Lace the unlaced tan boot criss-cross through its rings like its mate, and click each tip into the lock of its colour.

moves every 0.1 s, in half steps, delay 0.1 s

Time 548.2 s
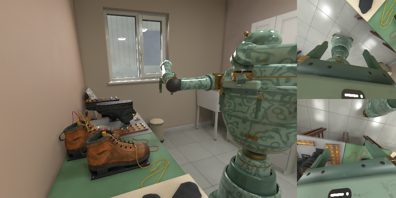C512 R535555523501600500566499425110e537527456 L586549379499600500433499574110e643498334

hold
B501499500
B503498499
R500500500 L500500500 B505496497
B508493495
B511490494
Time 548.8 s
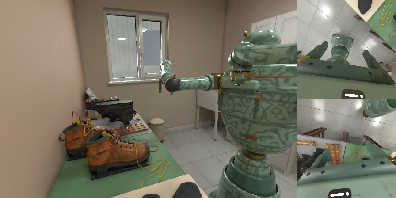C512 R533555524501600500566499425110e534527457 L583549379499600501434499575110e640498334

B514488493
B517486491
B519484490
B521483489
B522481488
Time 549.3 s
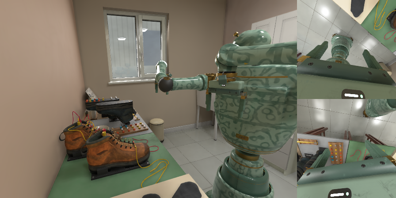C512 R525555527501600500564499423110e526527460 L571549381499600501436499577110e628498334

B524480487
B526478486
B527477486
B527477486
B528477485
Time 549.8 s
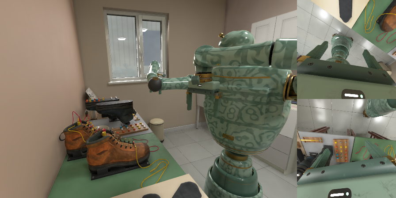C512 R510555535501600500559499419110e506527468 L548549386499600501440499580110e601498337

B528476485
B528476485
B528477485
L502498501 B527477485
B526478486
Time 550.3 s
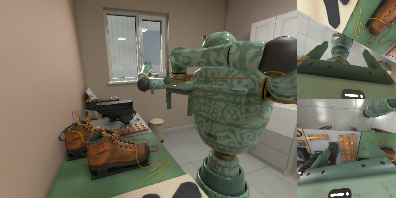C512 R498555542501600500555499417110e492527475 L528549392500600501444499583110e581498339

B525479487
B523480488
B521482489
B519484490
B518486491
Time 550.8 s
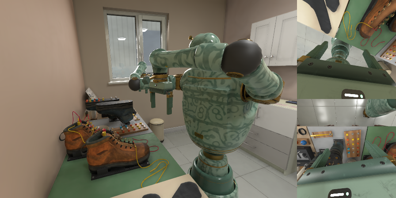C512 R485555550501600500551499414110e475527484 L509549399500600501448499586110e556498344

B515487492
B512489493
B510492495
B507495497
B504497498
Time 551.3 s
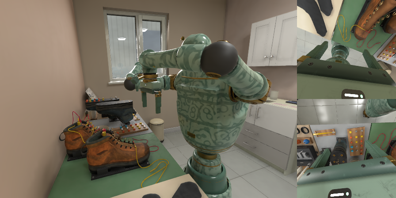C512 R480555554501600500549499413110e468527488 L500549402500600501450499587110e546497346

hold
hold
hold
hold
hold
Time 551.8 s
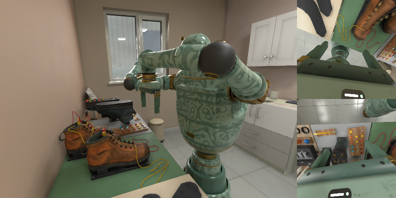C512 R480555554501600500549499413110e467527488 L499549402499600501450499587110e545498347

hold
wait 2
L501500503502498501500
L502502508504494500500
L503502511507492500500e501500498
L504504516510488499500e504496498
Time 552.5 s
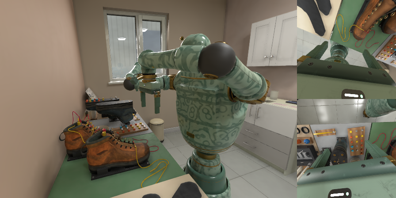C512 R480555554501600500549499413110e467527488 L499549404499600503447497585110e545498346

L504504521512484500500e504496498
L505504526514480499500e501500498
L505502531516478496500e500506496
L507504535520474493500e499506497
L507502539523470493500e503502495
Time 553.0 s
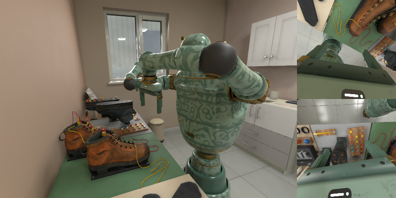C512 R480555554501600500549499413110e467527488 L500550410500599515434489575110e546498346

L509500545527464490500e504502493
L510496550530460488500e504508489
L510494554532456484500e503508490
L509488556533452480500e502508492
L509482559536448475500e505504491
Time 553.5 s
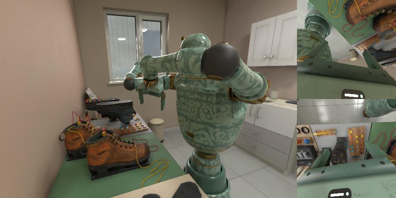C512 R480555554501600500549499413110e467527488 L502550423501592540411482542110e546499344

L508478561540444468500e505504491
L504472560543442463500e505504491
L500464558544438456500e504510489
L497458556546436450500e503510490
L491454550548434442500e506506490
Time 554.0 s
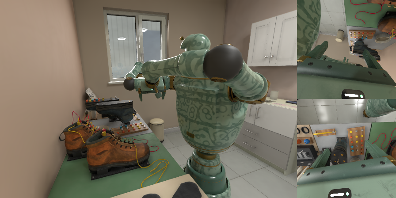C512 R480555554501600500549499413110e467527488 L503543438498571571401509488110e547500342

L483452544549432436500
L474448536552430428500
L465444528555430423500
L455440517560432419500
L443440506565432413500
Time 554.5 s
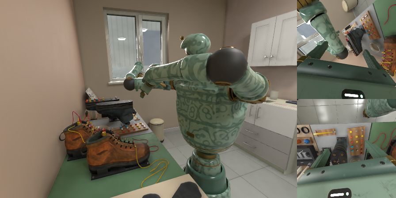C512 R480555554501600500549499413110e467527488 L496529448480537591448575458110e548502340

L431442492572430410500
L416446476577426406500
L408454459581426406500
L406470447582428409500
L412490436579430414500
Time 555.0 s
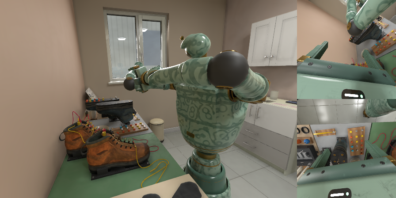C512 R480555554501600500549499413110e467527488 L473516440436507576543586528110e548505339

L423510429572432417500
L439530427566434420500
L457548431561436424500e487522506
L476562435554438428500e486524508
L495574441548440426500e489518507
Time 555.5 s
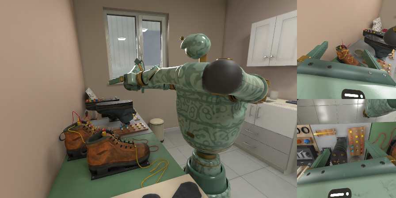C512 R480555554501600500549499413110e467527488 L459524423412524542547520586110e546509339

L514576448542442429500e490512508
L533578457535446430500e487518511
L546576465528450433500e488518509
L557570471523454437500e489512510
L565560476517458440500e493508508
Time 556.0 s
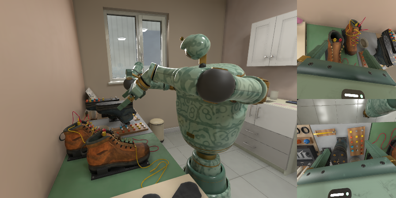C512 R480555554501600500549499413110e467527488 L466544411427567516496473596110e543514341

L571548482512464444500e492510509
L573540487507470449500e492510509
L569532490505474452500e490514508
L566524490500478456500e490514508
L563516491500482461500e493510508
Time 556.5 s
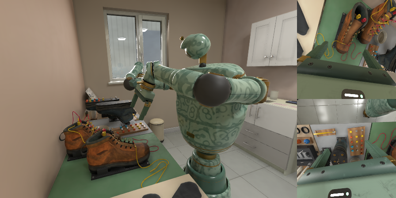C512 R480555554501600500549499413110e467527488 L484555407462592506456476586110e542517343

L558508492500486465500e496504507
L552504494497490470500e496504507
L545502494496492475500e493508508
L537500496497494477500e494508506
L531498495498496480500e495508504
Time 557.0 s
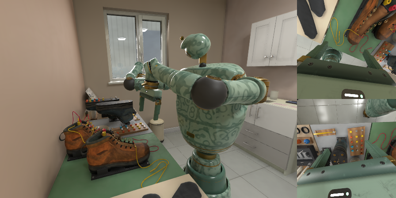C512 R480555554501600500549499413110e467527488 L498557405488599502442491581110e541520344

L525496496497496485500e498504503
L523498497497498489500e498504503
L515498497498498492500e499502502
L510498499e499500502
L505498499499500497500
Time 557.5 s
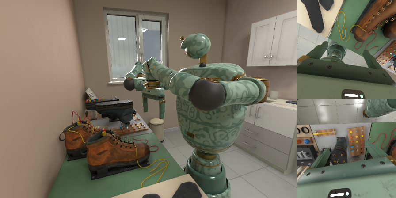C512 R480555554501600500549499413110e467527488 L503557404499600500439500579110e540521345

hold
hold
hold
hold
R500496500500498500500
R499492502503496499500
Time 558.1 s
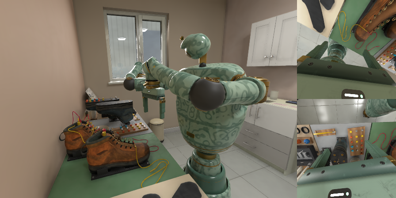C512 R480555554501600500549499413110e467527488 L504557404500600500439500580110e540521345

R497486501506492497500
R495482501510486494500
R491474499513480494500e500512488
R489468498516476493500e501514487
R486462496518474490500e502514485
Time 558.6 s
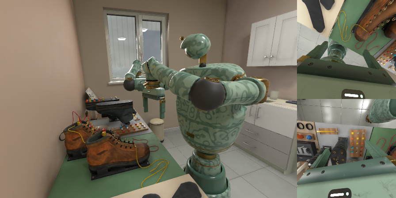C512 R478550554504600508559504420110e467528486 L504557404500600500439500580110e540521345

R482456494520470486500e504514481
R480450491523464485500e504516477 L502500501
R476446486526460483500e505518473
R472440477528458480500e506520471
R468436467529454475500e508524470
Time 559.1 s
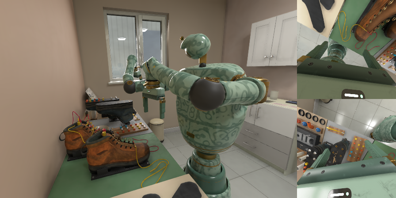C512 R472538552511594531582508444110e468532481 L504557404500600500439500580110e540521345

R466432459531452472500e509524468
R465432449534450467500e511528465
R462432435536448463500e514530460
R461432421538448460500e518532457
R464434407540448456500e522536459
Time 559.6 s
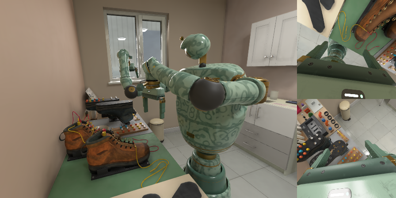C512 R461518536515573567599488491110e472540469 L504557404500600500439500580110e540521345

R466438392543448451500e524540459
R468442377545450448500e527540458
R473450361547452444500e533542457
R484460346551454442500e538544455
R496472335553458441500e543546455
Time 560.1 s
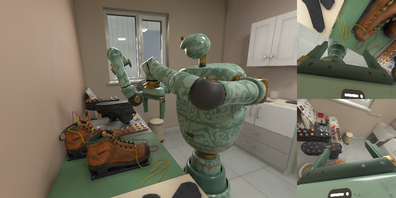C512 R453504502504533594577439518110e480551458 L504557404500600500439500580110e540521345

R505482326557462443500e543546458
R497488329559462447500e535536472
R464494341561460448500e514522496
R432506355564460447500e492508518
R413532367569466443500e482504531
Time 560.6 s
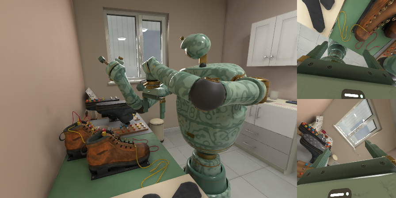C512 R448502462477489597538408499110e487558452 L504557404500600500439500580110e540521345

R412560378573476439500e481504535
R422572405572488452500e479506543
R461532460553496508500e474508552
R506472510528490567500e474506556
R541436529513478596500e477502554
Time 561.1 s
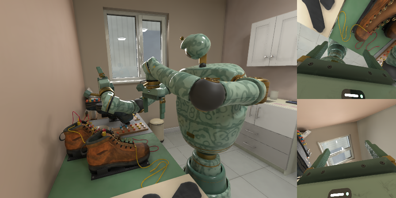C512 R432512439459447575519415451110e482560461 L504557404500600500439500580110e540521345

R560434524514472601500e482502550
R567444512521468598500e483502548
R566454502531464593500e485502549
R569462494539462588500e488500548
R570472488544462582500e488498548
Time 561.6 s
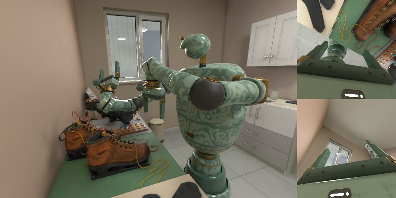C512 R448497443502416555587474457110e477560474 L503557404500600500439500580110e540521345

R568484482551460574500e488498548
R565494476559460570500e489496549
R569502473564460568500e490492548
R584510475568460570500e490486545
R600522480573462578500e490478545
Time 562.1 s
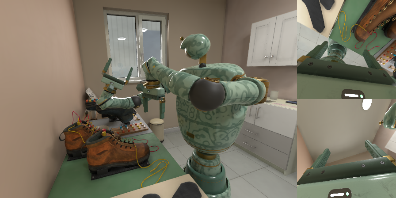C512 R468495436551415515585552507110e474559489 L504557404500600500439500580110e540521345

R605538483578466584500e488470544
R594556483585472580500e487468541
R576570482589482574500e488468540
R555582481590494567500e491470539
R537588485588502564500e493470535
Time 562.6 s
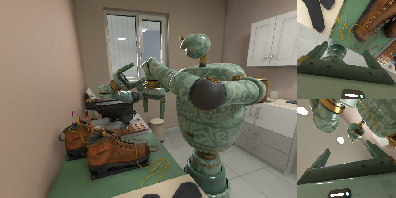C512 R490510431593466484535561571110e471552500 L504557404500600500439500580110e540521345

R519592488584510559500e493470531
R502592492579518551500e494472529
R487588495575524547500e497474528
R477582500570528543500e499476525
R466574506563532539500e500478523
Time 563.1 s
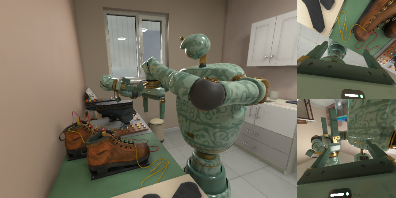C512 R490534429590527467531512594110e470545507 L504557404500600500439500580110e540521345

R458568508558536536500e500480523
R453560512552538533500e499480521
R450552514547540530500e501482522
R449544516541538529500e502484520
R450534517534536525500e501486517
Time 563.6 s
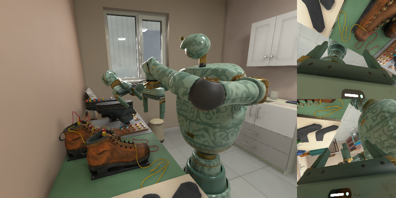C512 R478549432564567462562484577110e470540513 L504557404500600500439500580110e540521345

R453528516529536522500e503488515
R455522517526534520500e503488515
R460516516521530519500e502488513
R466512515519526516500e501492510
R471510513513522513500e502494508
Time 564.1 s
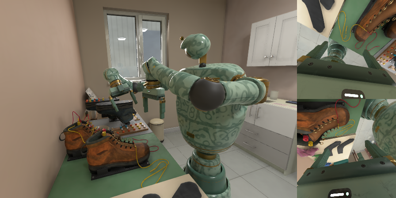C512 R467555436540584464584482551110e471538516 L504557404500600500439500580110e540521345

R477508512510518511500e502496508
R483504509507514509500e501496505
R490502506506508506500e501498503
R494500503503504502500
hold
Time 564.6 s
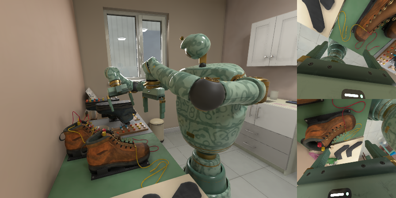C512 R463557438531589466590484540110e471537517 L504557404500600500439500580110e540521345

hold
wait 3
R504498500
hold
R502498501
hold
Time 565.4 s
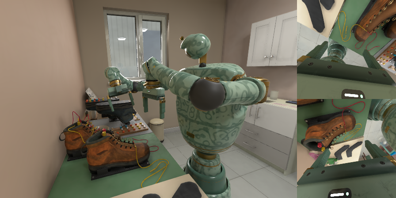C512 R463556438531589466590484540110e471537517 L504557404500600500439500580110e540521345

hold
R502512501500500500460 L502516501500500500460
R502528501499500502460 L502538501500500500460e501520494
R500550500500500500460 L500564500500500500460e502540492
R500568500500500500460 L500582500500500500470e503562495
R500586500500500500460 L500598500e505584499
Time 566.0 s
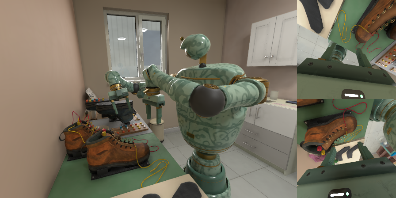C512 R463566438531589466590484540038e472542519 L504569404500600500439500580044e540529344

R502594501 L502608501502500501500e511596502
R500592500 L501612503e518598506
R500580500 L499612502e522596510
R502558501 L501612503e527596514
R502538501 L502610501e529592517
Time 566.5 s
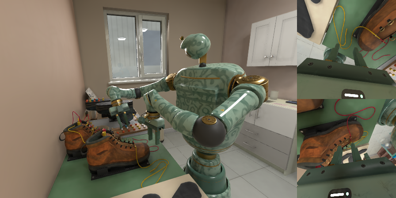C512 R463588438531589466590484540028e476552521 L504599404500600500439500580044e545554346

R500518500 L500602500e531582518
L499592502502498501500e531570518
L499572502e525552517
L500550500e518534513
L500524500
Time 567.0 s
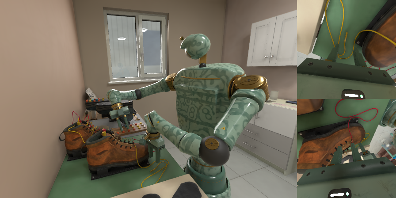C512 R463590438531589465590484540028e476553521 L504619404501600501439500579044e551569350

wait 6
L502498501
hold
hold
hold
L504514498500500500476
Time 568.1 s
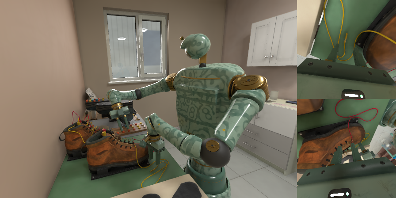C512 R463590438531589465590484540028e476553521 L504621405500600501439500579044e552571351

L505528496
L506538494
L505538496
L504534498
L501526498
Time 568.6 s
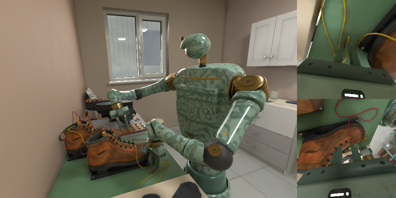C512 R463590438531589466590484540028e476553521 L505630403500600500439500579020e555575352

L502514501
hold
hold
L502500501500498500480
hold
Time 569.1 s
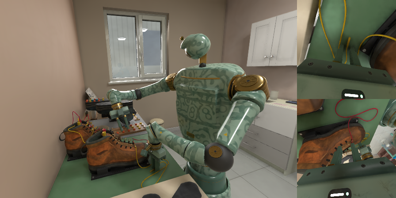C512 R463590438531589466590484540028e476553521 L505632403500600500439500579005e556576352

hold
hold
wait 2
L500498500
L500490500
L500480500
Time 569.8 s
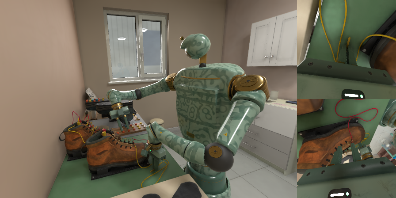C512 R463590438531589466590484540028e476553521 L505632403500600500438500579004e556576352

L500466500
L500458500
L501462498
L503472499
L502484501
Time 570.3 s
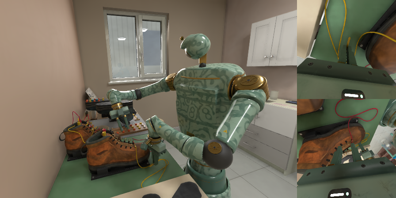C512 R463590438531589465590484540028e476553521 L505623403500600500438500579004e553571349

hold
hold
hold
L498492499498508503500
L496482500496516507500e499500502
L493470500490528513500
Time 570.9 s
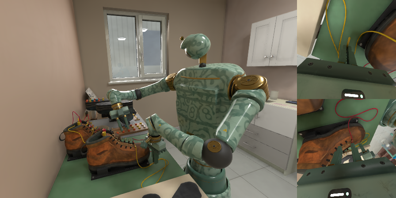C512 R463590438531589466590484540028e476553521 L505621403499600499441500581004e552571349

L488460500487540518500
L484450500482548519500
L481442500479552520500
L478440501476554521500
L477442500473554519500
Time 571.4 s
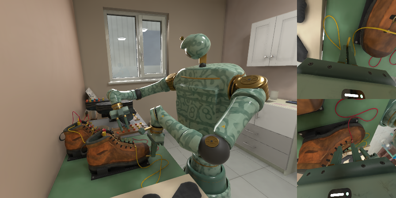C512 R463590438531589466590484540028e476553521 L501610403483598490472505596004e549566349

L474444501471554518500e480476507
L472448500469554517500
L474456501468552516500
L474462501466550515500
L474468501461548514500
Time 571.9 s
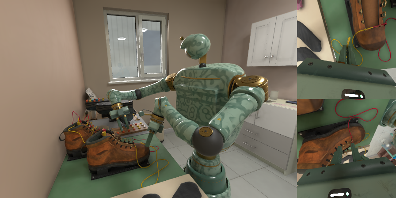C512 R463590438531589466590484540028e476553521 L494596403460589479518530594004e544559350

L471472502460546513500
L470476503458546512500
L472480504458544512500
L472484511458544512500
L473490526458542512500
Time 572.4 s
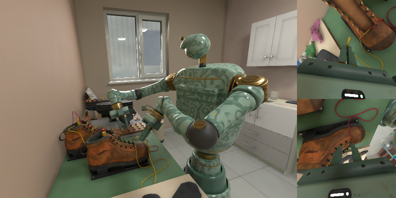C512 R463590438531589466590484540028e476553521 L486589404440575470547563562004e541555352

L472504551462534510500
L473516570468526507500
L480520565482514503500
L490516545493506500500
L497508521
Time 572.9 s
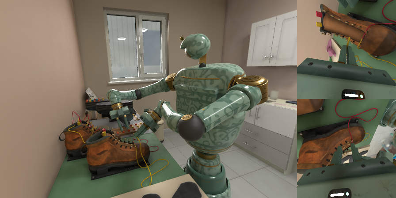C512 R462590438531589466590484540028e476553521 L479591418427560467555580525004e535555366

hold
hold
hold
hold
hold
